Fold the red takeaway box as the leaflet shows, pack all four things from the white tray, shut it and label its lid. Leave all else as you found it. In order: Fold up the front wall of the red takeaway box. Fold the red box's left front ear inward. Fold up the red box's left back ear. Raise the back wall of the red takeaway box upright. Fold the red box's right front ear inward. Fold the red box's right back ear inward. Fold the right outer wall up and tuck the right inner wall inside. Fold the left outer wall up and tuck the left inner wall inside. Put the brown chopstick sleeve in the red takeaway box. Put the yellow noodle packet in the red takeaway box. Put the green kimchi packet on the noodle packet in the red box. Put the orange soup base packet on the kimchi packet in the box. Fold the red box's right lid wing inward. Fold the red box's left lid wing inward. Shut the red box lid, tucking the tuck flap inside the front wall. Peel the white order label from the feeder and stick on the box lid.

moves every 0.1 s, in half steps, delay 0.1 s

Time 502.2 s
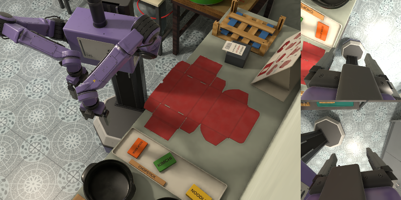C556 R396805473497600494458493409094e323726507 L422802430500600500404500527094e481710477

B500500576
L502500501 B500500579
B500500582
B500500583
B500500585
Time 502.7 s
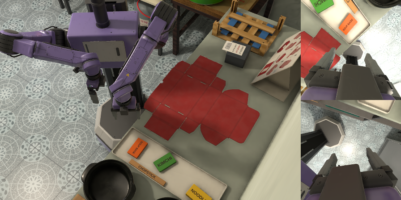C556 R418805468499600493486493401094e339726479 L456802434500600500400500499094e499710496

B500500585
B500500586
B500500586
B500500586
B500500584
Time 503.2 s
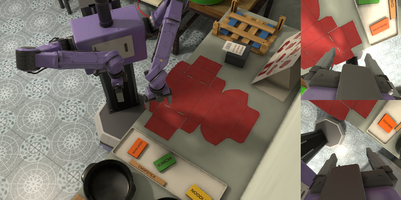C556 R444805470501600493518493402094e365726456 L491802450500600500406500467094e511710522

B500500582
B500500580
B500500578
B500500575
B500500572
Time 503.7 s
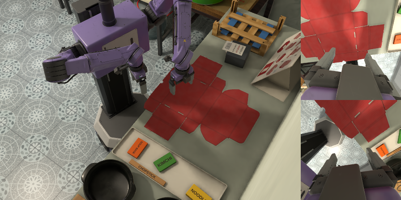C556 R467805479503600494547493412094e396726442 L517802474500600500420500440094e515710550

B500500569
B500500564
B500500559
L498498499 B500500555
B500500550
